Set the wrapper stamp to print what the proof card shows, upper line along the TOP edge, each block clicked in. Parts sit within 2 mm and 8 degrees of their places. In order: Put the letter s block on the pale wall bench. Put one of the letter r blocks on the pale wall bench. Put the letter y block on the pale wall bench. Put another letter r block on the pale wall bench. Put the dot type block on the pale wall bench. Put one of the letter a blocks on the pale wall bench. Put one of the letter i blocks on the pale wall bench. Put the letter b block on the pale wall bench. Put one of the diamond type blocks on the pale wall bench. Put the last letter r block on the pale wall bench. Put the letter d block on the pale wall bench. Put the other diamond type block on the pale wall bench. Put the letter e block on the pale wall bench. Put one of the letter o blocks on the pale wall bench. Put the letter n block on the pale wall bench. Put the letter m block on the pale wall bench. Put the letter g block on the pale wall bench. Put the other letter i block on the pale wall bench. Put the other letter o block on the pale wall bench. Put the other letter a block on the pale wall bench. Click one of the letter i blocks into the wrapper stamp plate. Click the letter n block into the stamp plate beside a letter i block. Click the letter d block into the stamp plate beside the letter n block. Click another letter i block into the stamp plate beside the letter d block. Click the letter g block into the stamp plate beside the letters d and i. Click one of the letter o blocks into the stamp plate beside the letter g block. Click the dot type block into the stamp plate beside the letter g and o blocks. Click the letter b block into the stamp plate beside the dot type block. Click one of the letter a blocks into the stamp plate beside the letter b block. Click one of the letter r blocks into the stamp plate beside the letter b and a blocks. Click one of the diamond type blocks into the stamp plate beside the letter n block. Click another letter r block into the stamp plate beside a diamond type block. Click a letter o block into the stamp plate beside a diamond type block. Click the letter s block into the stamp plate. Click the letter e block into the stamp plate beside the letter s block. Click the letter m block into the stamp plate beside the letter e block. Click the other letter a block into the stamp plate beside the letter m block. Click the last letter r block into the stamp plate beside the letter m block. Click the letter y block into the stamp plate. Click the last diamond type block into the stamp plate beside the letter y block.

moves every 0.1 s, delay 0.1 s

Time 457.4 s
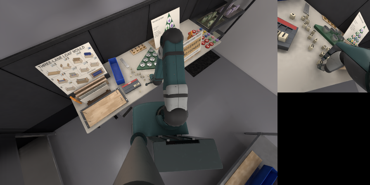C568 R533718370501600500491500600003t515533624i515560625m506544572e538577346 E497568

R500484500t503532486i506470485m500500497
R495474498500498500500m500500497
R485468494500496500500m500500497
R472470491500492500500
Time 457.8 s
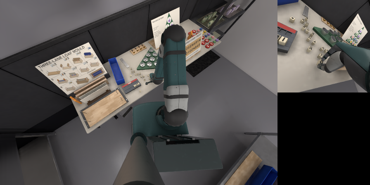C568 R531709369502600500490500599003t515533624i516560625m506544569e536567340 E497568

R459480486500489500500t504532485m500500497
R451488484500487501500
R449492483499486501500
R448494482499485501500t504531486m500500497
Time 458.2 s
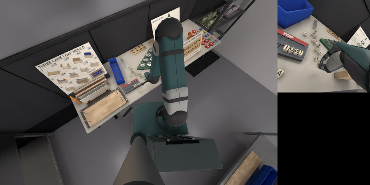C568 R514701363501600501473499596003t515534624i516560625m507544566e524560333 E497568

R448496482500485501500
R452499483500487501500
R459502486500489501500
R470507489499492501500
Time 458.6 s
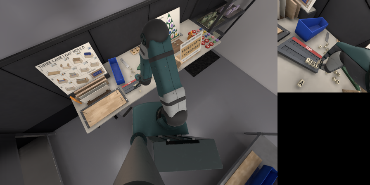C568 R494700356501600501454500589003t515534624i516560625m507544564e511560328 E497568

R480511493499495501500
R488513496
R495512498500499501500
R498509499
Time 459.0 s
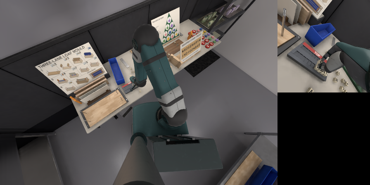C568 R487705353500600500448500585003t515534624i516560625m507544564e506565329 E497568

R499507499
R500505499
R500502500
hold
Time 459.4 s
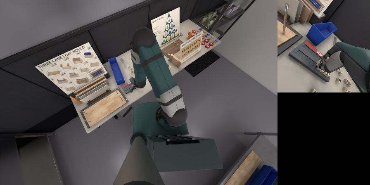C568 R487707353500600500448500585003t515534624i516560625m507544564e505567330 E497568

hold
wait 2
Rt505531486m500501499
hold
hold
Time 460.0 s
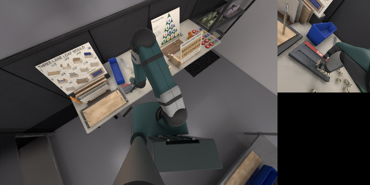C568 R487707353500600500448500585004t516534624i516560625m507545563e505567330 E497568

hold
R501503500500501501500
R501506499500503502500
R501509499
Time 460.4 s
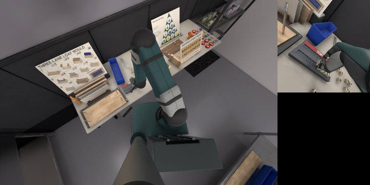C568 R487709353498600500450499586004t516534624i516560625m507545563e505568331 E497568

R501510500
R500508500
R500506499
R500504500
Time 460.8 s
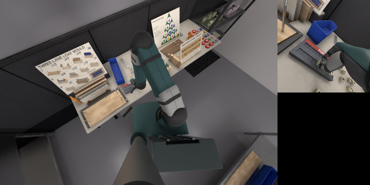C568 R487712353498600500450499587004t516534624i516560625m507545563e504572333 E497568

R500504500
hold
hold
hold
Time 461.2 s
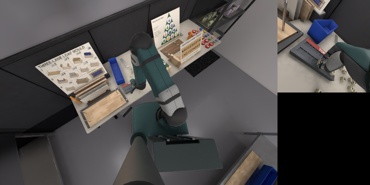C568 R487713353498600500450499587004t516534624i516560625m507545563e504573333 E497568

hold
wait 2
R500502500
R500504500
R500506500
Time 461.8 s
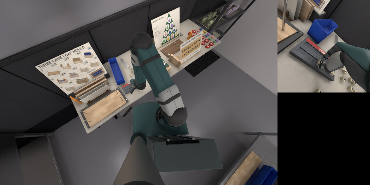C568 R487714353498600500450499587004t516534624i516560625m507545563e503574333 E497568

R500508500
R500510500
R500510500
R500510500
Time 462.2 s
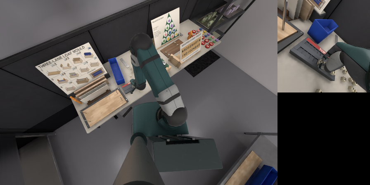C568 R486714354497600501450498587004t516534624i516560625m507545563e503575334 E497568

hold
R500509500
R500506500
R500503500
R500501500
R500500500
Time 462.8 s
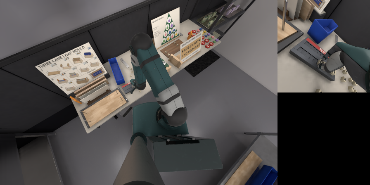C568 R487714353498600500450499587004t516533624i516560625m507545563e503574333 E497568

R500500500
hold
R500500500
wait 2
Rt501517494i502484494
Rt499500500i500499500
Rt500498500i500502500
Rt500496500i500504500
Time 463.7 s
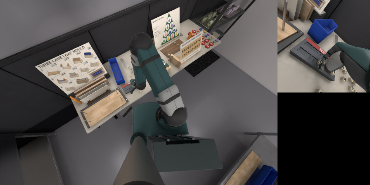C568 R487714353498600500450499587007t515531625i515561626m507545563e504573333 E497568

Rt500493500i500507500m500500502
Rt500493500i500508500m500497504
Rt500496500i500504500m500500505
Rm500500506
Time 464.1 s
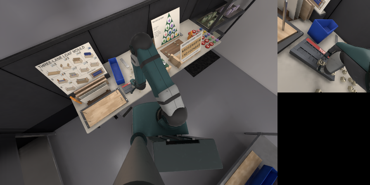C568 R487714353498600500450499587017t515525624i516569625m507544567e504574333 E497568

R500495500m500500506
R500485500m500499505
R501476504500501500500m500499504
R501471513500502500500
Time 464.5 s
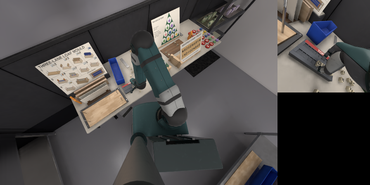C568 R487708354498600500450499587016t515525624i516569625m507543573e506568331 E497568

R501475526500504500500
R501486540499505500500
R501496548499505499500
R502501551500505499500
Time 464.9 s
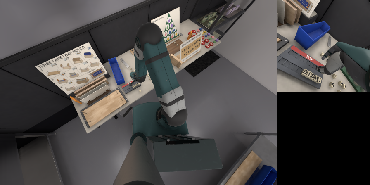C568 R487701369498600500456500590016t515525624i516568625m507543574e511562330 E497568

R503502551500505500500
R504503550500505500500
R504504546500504500500
R503506540501503500500
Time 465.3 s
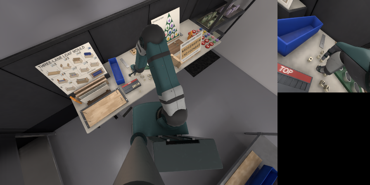C568 R487703393499600499464500593016t515525624i516568625m507543574e515568336 E497568

R502507531501502500500
R502509522500502500500
R502511515
R501511509
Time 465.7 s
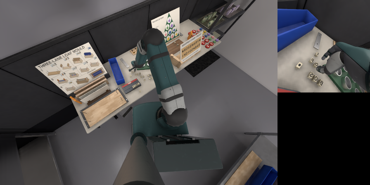C568 R488707402499600499466501594016t515525624i516568625m507543574e516575340 E497568

R501509504501500500500
R501508501
R500505501
hold
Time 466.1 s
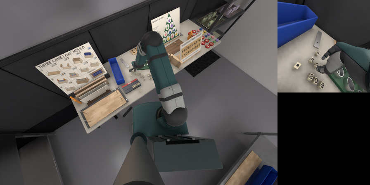C568 R488710402499600500466500594016t515525624i516568625m507543574e515578341 E497568

R500500500
hold
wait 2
R500507500t500503499i500497499
R500514499t500507499i500493499m500501498
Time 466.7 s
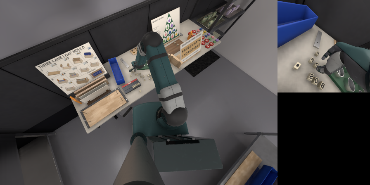C568 R488712402499600500466500594014t515526624i516567625m507543574e515579342 E497568

R500515499t500503500i500498500m499501500
R500512500t500506499i500495499m500500499
R500509500t500497501i500504501m500500502
R501507500
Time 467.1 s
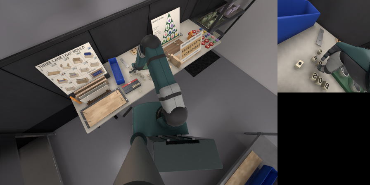C568 R488717402499600499466500594008t515531624i516564625m507543573e515584343 E497568

hold
R500501500
Rt500499500
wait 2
Rt500506500i500494500
hold
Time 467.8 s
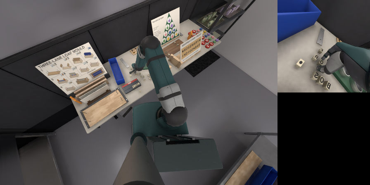C568 R488718402499600500466500594014t515527624i516568626m507544574e514585344 E497568

Ri500494500
Rt500505500i500494500
Rt500505498i500494498
Rt502517494i503482493m500500497
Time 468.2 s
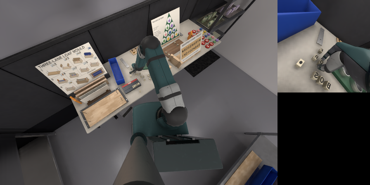C568 R488718402499600500466500594006t515532625i515562626m507544574e514585344 E497568

Rt503528488i505473487
Rt504531486i506470485m500500497
R500494500m500500497
R500483500m500500497
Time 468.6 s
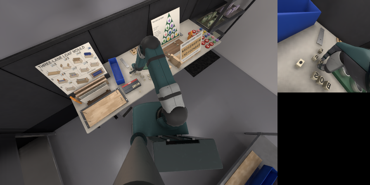C568 R488717402499600500466500594003t515534624i516560625m507544571e515584343 E497568

R500473494m500500497
R499467483500499500500m500500497
R496470469500497500500
R495480456500496500500m500500497
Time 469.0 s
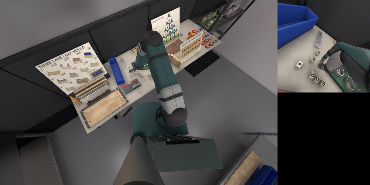C568 R487704395499600500464499593003t515534624i516560625m507544567e515571338 E497568

R494489449499495500500
R493493446499494500500m500500497
R494494445499493500500
R494495446499493500500
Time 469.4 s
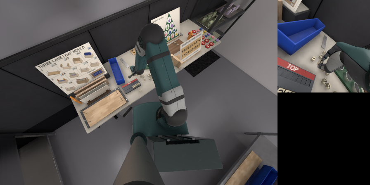C568 R485700375499600500457499590003t515534624i516560625m507544565e512562330 E497568

R493499450499493500500m500501498
R494503458500493500500
R495507469500495500500
R496512479499497500500
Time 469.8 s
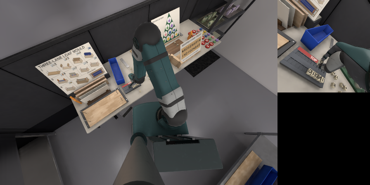C568 R484700356499600500448499585004t515534624i516560625m507545563e507561326 E497568

R497514488499498500500
R498512495
R499510498
R500508499
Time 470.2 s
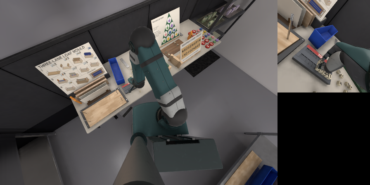C568 R483706351499600499446500584004t515534624i516560625m507545562e503565328 E497568

R500505500
hold
R500500500
hold
